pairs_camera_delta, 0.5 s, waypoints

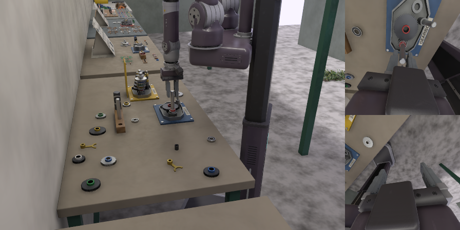R 161 -470 1786, 1 91 42, 33 -40 85, 94. L -1 -97 1438, 2 91 42, 98 -11 19, 25. Base. Camera 648, -1 -90 -43

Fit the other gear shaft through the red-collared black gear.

R: position x=+1 y=+0 z=+0 | L: position x=-30 y=-39 z=-26 rotation rx=+0.1 ry=-1.5 rz=-0.5 grip=+5 | base forward=+0 left=+0 turn_left=+0.0
